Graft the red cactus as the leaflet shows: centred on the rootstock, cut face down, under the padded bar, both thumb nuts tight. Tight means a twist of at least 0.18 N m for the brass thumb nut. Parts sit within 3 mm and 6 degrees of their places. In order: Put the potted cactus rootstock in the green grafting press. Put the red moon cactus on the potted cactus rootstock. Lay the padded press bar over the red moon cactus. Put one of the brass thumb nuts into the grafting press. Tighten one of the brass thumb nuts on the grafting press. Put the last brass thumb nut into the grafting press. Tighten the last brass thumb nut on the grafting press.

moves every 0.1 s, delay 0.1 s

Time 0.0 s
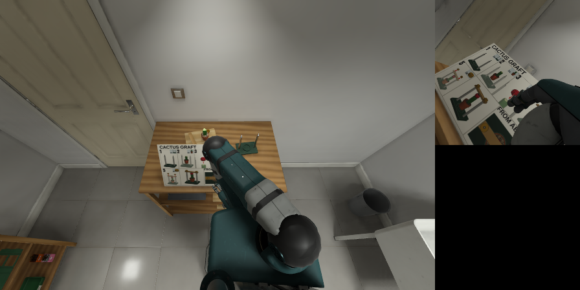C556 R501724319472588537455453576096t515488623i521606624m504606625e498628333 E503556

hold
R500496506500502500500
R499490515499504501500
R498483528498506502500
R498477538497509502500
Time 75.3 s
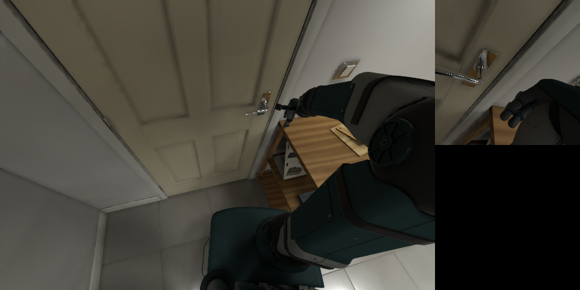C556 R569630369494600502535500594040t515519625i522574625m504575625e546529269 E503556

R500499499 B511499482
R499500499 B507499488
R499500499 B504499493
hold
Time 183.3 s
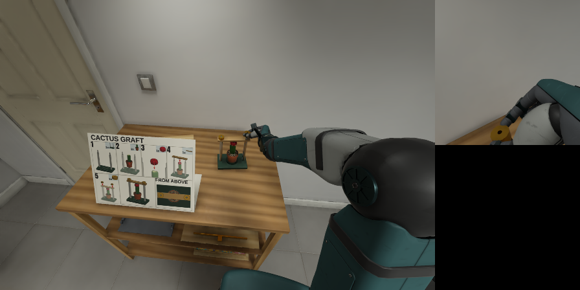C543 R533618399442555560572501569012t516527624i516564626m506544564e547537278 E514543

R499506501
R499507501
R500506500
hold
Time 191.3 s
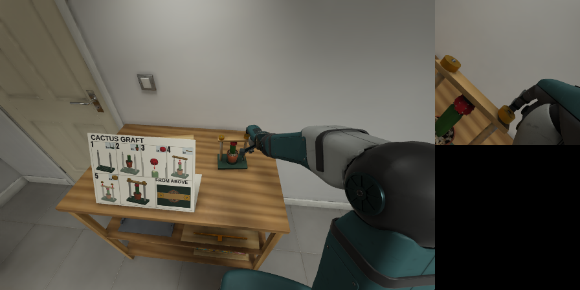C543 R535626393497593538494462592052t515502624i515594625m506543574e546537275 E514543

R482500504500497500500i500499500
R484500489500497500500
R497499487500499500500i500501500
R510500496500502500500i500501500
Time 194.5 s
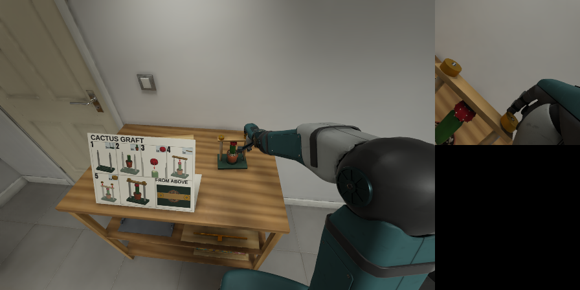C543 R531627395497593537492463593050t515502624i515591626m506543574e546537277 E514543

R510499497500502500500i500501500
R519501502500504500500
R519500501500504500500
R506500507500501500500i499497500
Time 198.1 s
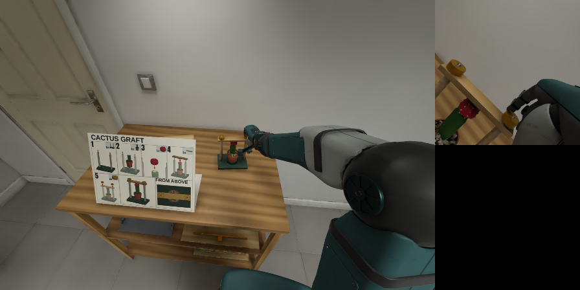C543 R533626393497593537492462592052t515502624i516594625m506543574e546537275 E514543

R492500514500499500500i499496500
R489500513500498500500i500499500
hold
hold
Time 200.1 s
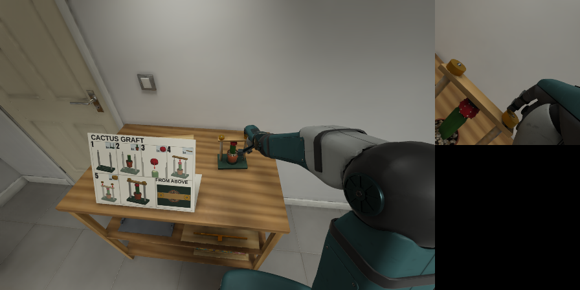C543 R533626393497593537493463592053t515502624i516595625m506543574e546537275 E514543

R490500512500498500500
R482501503500497500500i500499500
R484500489500497500500
R497498488500499500500
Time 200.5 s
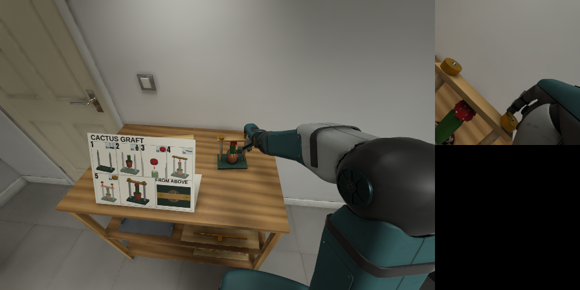C543 R531627395497593537492463592051t515502624i515591625m506543574e546537277 E514543

R510499496500502500500
R518501502500504500500
R519501501500504501500
R506500507500501500500
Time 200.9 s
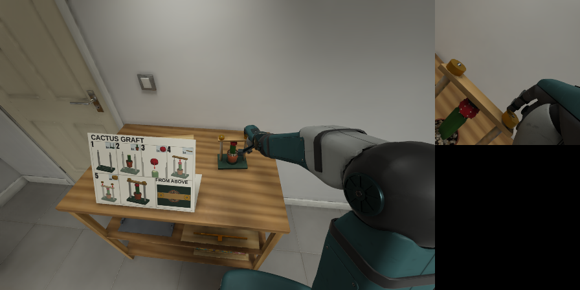C543 R533626393497593537492462592052t515502624i516594625m506543574e546537275 E514543

R491500512500498500500
R482501503500497500500
R484500488500497500500
R497498487500499500500
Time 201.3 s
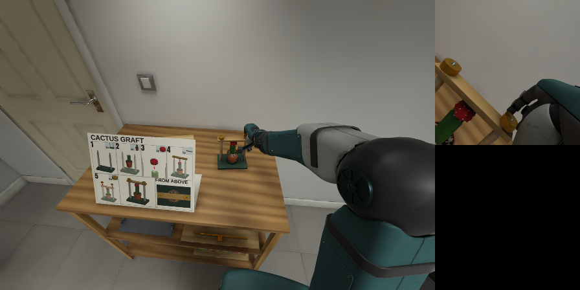C543 R532627396497593537492463592051t515502624i515592625m506543574e546537277 E514543

R510499497500502500500
R519502502500504500500
R519501502500504500500
R506500507500501500500
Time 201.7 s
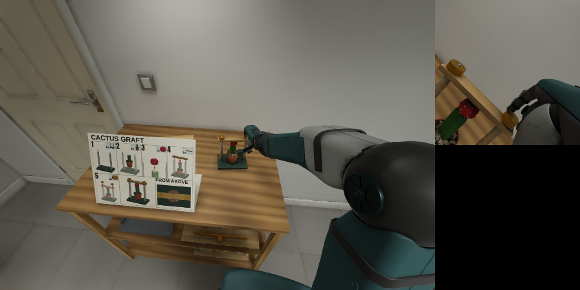C543 R533626393497593538493462592052t515502624i516594625m506543574e546537275 E514543

R490500512499498500500i499496500
R482501503499497500500i500499500
R484500488500497500500
R497498487501499500500i500501500
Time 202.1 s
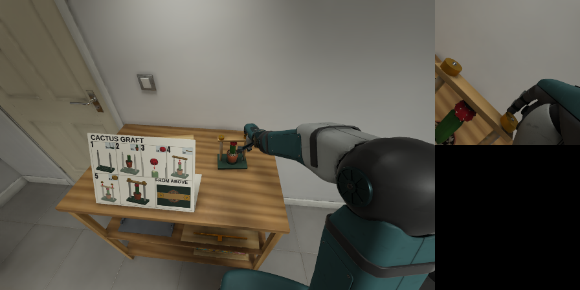C543 R531627395497593536492463593050t515502624i515591625m506543574e546537277 E514543

R510499497501502500500
R519501502500504500500
R519501502499504500500
R506500507499501500500
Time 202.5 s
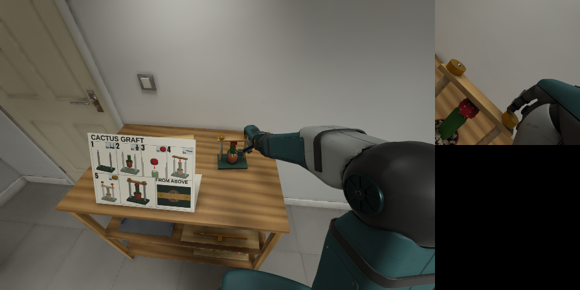C543 R532626393497593538492462592052t515502624i516594625m506543574e546537275 E514543

R490500512500498500500i499496501
R482500503500497500500i500499500
R484500488500497501500
R497499487501499500500
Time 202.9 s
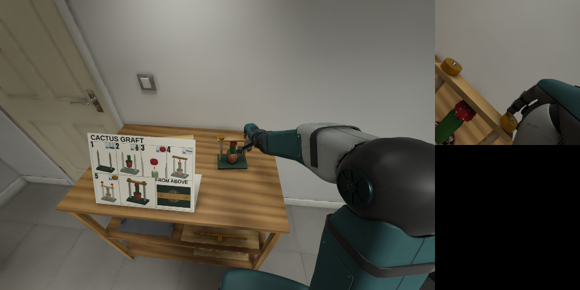C543 R531627395497593537491463593051t515502624i515591626m506543574e546537277 E514543

R510500497501502500500
R519501502500504500500
R519500502499504500500
R506500507499501500500
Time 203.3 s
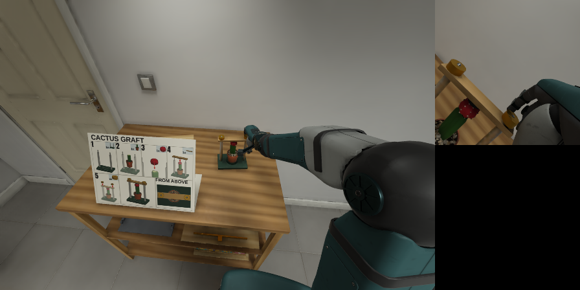C543 R533626393497593538493462592052t515502624i516594625m506543574e546537275 E514543

R491500514500499500500i499496501
R489501513500498500500i500499500
hold
Ri500501500
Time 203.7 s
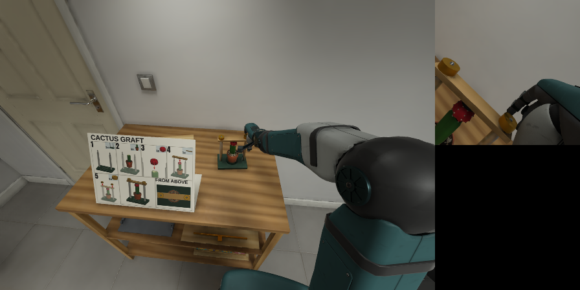C543 R532627397497593537492463593050t515502624i515591625m506543574e546538279 E514543

hold
R499500498
R493500490501499500500
R488500483501498500500
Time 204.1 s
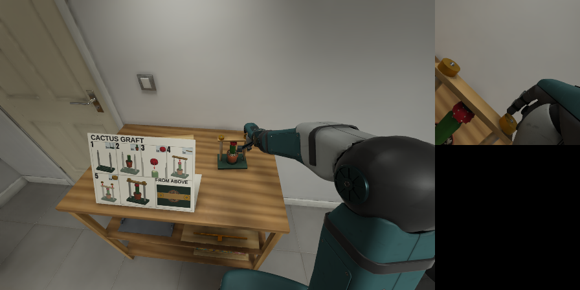C543 R532627397497593537492463593051t515502624i515592625m506543574e546538279 E514543

R497500488
R510500497500502500500
R519501501499504500500
R519500501499504501500i499498500
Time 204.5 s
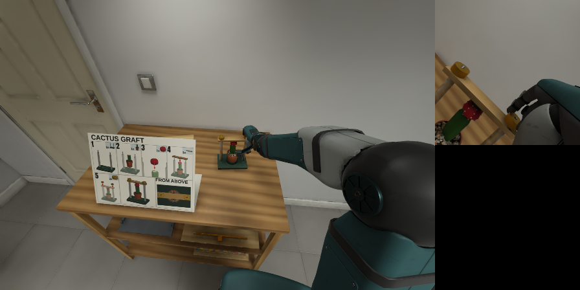C543 R531626393497592538491462592052t515502624i516594625m506543574e546537276 E514543

R506500507500501500500i499496500
R490500513500498500500i499495500
R481501503500496500500i500499500
R484500488500497500500
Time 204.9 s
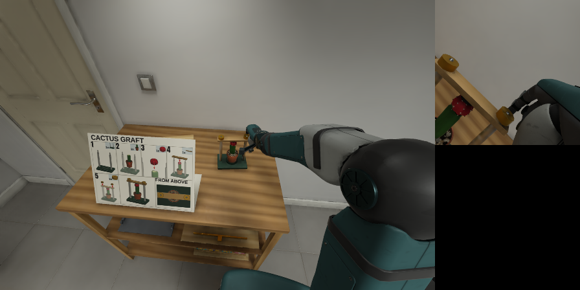C543 R533627395497593537493463592051t515502624i515591625m506543574e546537278 E514543

R497498487501499500500
R511499497500502500500
R519501502500504500500
R519501502500504501500
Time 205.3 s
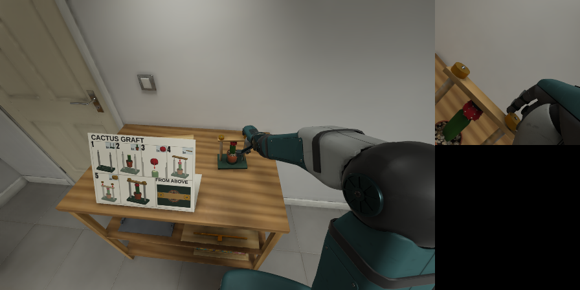C543 R531626392497593538491462592052t515502624i516593625m506543574e546537276 E514543

R506500507500501501500
R490500512500498500500i499496501
R482500503500496500500i500499500
R484500488500497500500
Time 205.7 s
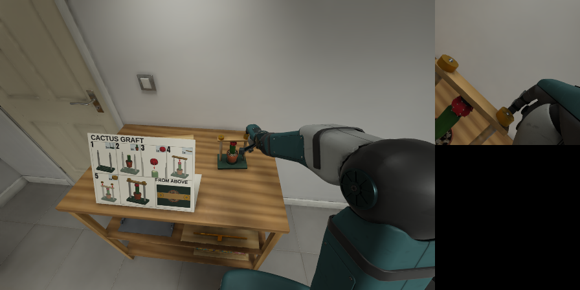C543 R534627395497593538494462592051t515502624i515592625m506543574e546537278 E514543

R497499487500499500500
R510500497500502500500i500501500
R519501502500504500500
R520500502500504500500
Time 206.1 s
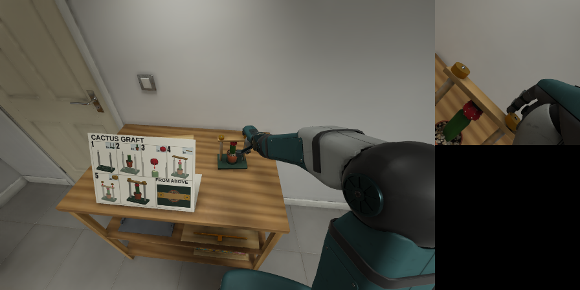C543 R531626392497593538491462592052t515502624i516593625m506543574e546537276 E514543

R506500507500501500500i498496501
R490500513500498500500
R482501503499497500500i500499500
R484500488500497500500
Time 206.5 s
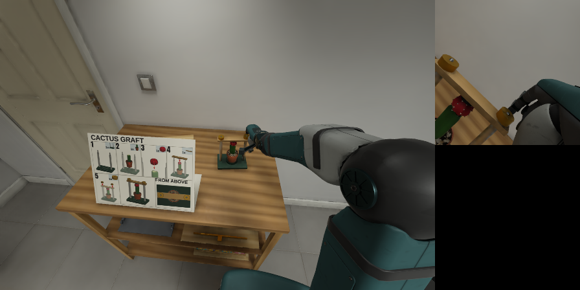C543 R534627395497593538493462592051t515502624i515592626m506543574e546537278 E514543

R497498487501499500500
R510499496500502500500
R519501502499504500500
R519501502500504500500
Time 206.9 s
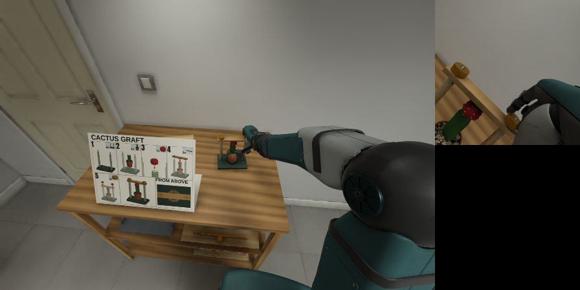C543 R531626392497593538491462592052t515502624i516593625m506543574e546537275 E514543

R506500507500501500500
R490500512500498500500i499496501
R482500503500497500500i500499500
R484500488500497500500
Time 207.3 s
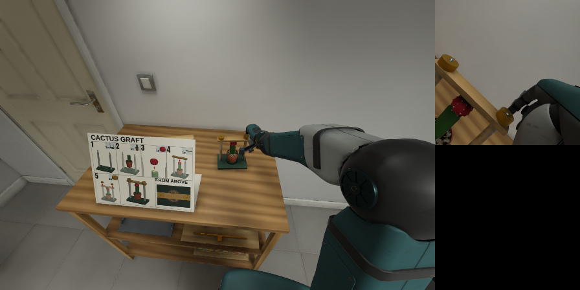C543 R533627395497593537493462592051t515502624i515592625m506543574e546537278 E514543

R497499487500499500500
R510500497500502500500i500501500
R519501502500504500500
R519500502500504501500
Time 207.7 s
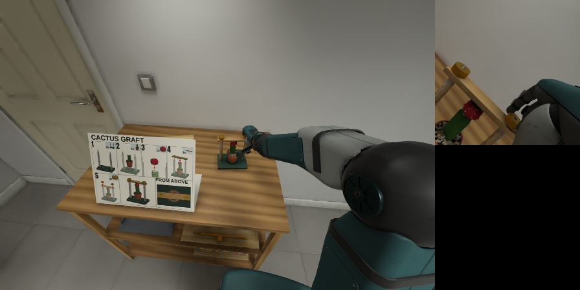C543 R531626392497593538491462592052t515502624i516593625m506543574e546537276 E514543

R506500507500502501500i498496500
R490500513500498500500
R482501503500496499500i500499500
R484500488500497500500
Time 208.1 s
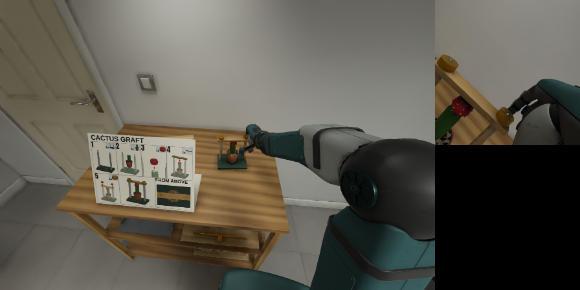C543 R533627395497593538493462592051t515502624i514591625m506543574e546537278 E514543

R497498487
R510499496500502500500
R519501502500504500500
R519501502500504500500
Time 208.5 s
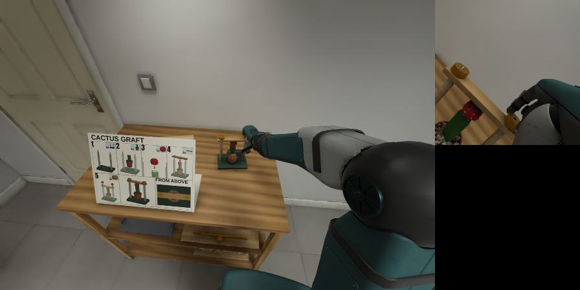C543 R530626392496593538491462592051t515502624i516592625m506543574e546537276 E514543

R507500507500501500500
R492500514500499500500i499496501
R489501512500498500500i500499500
R495500505
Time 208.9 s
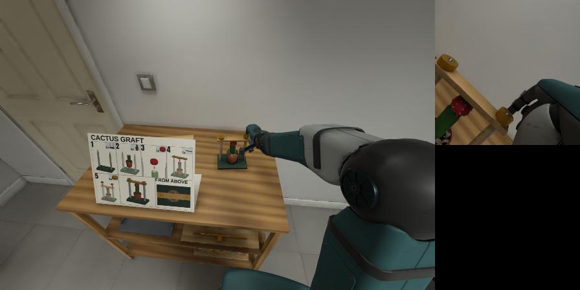C543 R533626396497593538493462592051t515502624i515591625m506543574e546537278 E514543

hold
Ri500501500
R499500499
R493500490499499500500
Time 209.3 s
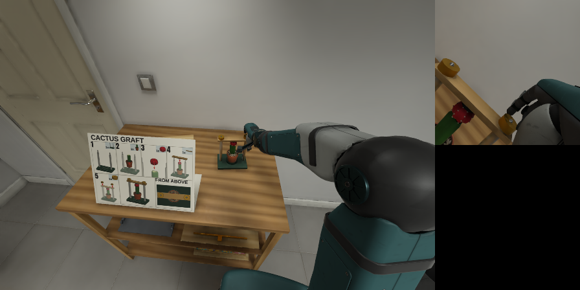C543 R532626397497593538492462592051t515502624i515591625m506543574e546538279 E514543

R489500483499497500500
R497500488500499500500
R510500497500502500500
R519501502500504500500
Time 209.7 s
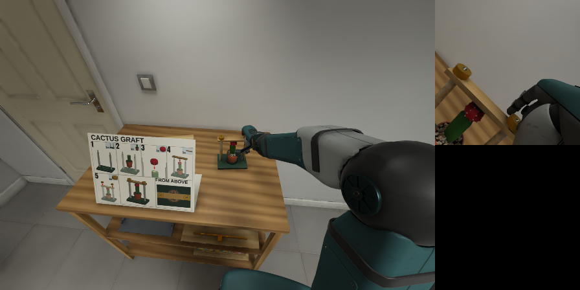C543 R530626392496593537491462592051t515502624i515592625m506543574e546537276 E514543

R519500502500504500500
R506500507500501500500i499496500
R490500512500498500500
R481501503499496500500i500499500
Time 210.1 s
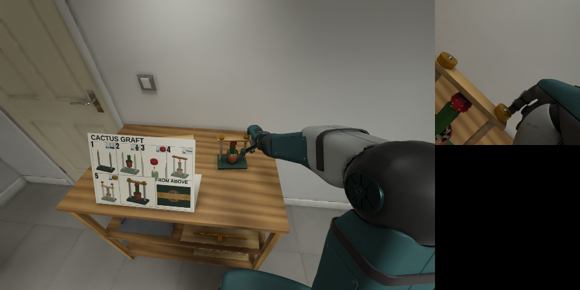C543 R535626393498593538494462592051t515502624i515593625m506543574e546537277 E514543

R484500488500497500500i500501500
R497498487
R510499496500502500500
R518501502499504500500
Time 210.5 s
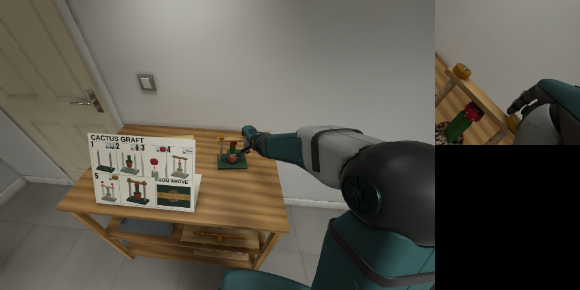C543 R530627392496593537490462592051t515502624i515591625m506543574e546537276 E514543

R519501502500504501500
R507500507500502500500i498496501
R491500513500498500500
R481500503500496500500i500499500
